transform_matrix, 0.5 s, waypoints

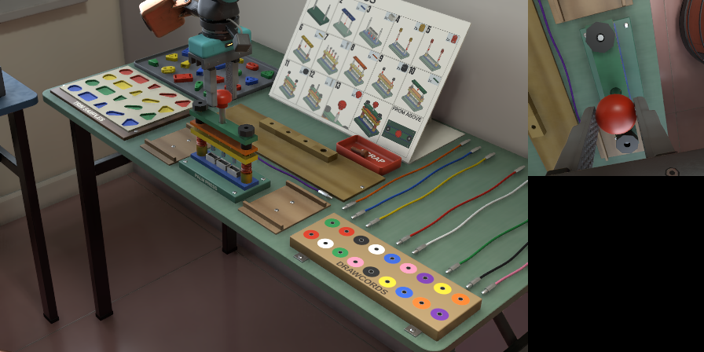R 675 37 172, 0 -1 -100, -100 -4 0, 36. Base. Camera -113 -1031 811, 55 65 -52, 77 -64 1
matrix: 0.045 -0.999 -0.002 0.675 -0.999 -0.045 -0.008 0.037 0.008 0.002 -1.000 0.172; gripper: 0.036
base: 0.000 0.000 0.000

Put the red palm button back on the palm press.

matrix: 0.045 -0.999 0.000 0.676 -0.999 -0.045 -0.002 0.038 0.002 0.000 -1.000 0.161; gripper: 0.024
